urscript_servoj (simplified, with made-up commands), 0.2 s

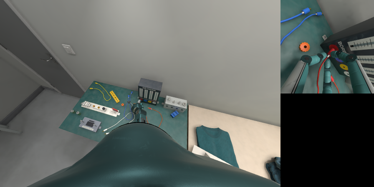R joints 6 0 79 36 -47 40, 539 -32 856, 76 -28 -59, -3 -91 41, 13, tips 0 -11 153, 17 10 153, -12 7 152. Torso joints 813. Base. Camera 100 -5 1695, 55 -4 -83, -7 -100 0
servoj([0.1106, -0.0020, 1.3758, 0.6334, -0.8199, 0.6909])
rq_move(232)
set_thumb([0.000, -0.011, 0.153])
set_index([0.017, 0.010, 0.153])
set_middle([-0.012, 0.007, 0.152])
set_torso([0.813])
set_base([0.000, 0.000, 0.0000])

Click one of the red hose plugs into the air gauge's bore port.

servoj([0.1108, -0.0015, 1.3746, 0.6338, -0.8191, 0.6903])
rq_move(242)
set_thumb([0.000, -0.010, 0.153])
set_index([0.016, 0.010, 0.153])
set_middle([-0.008, 0.005, 0.152])
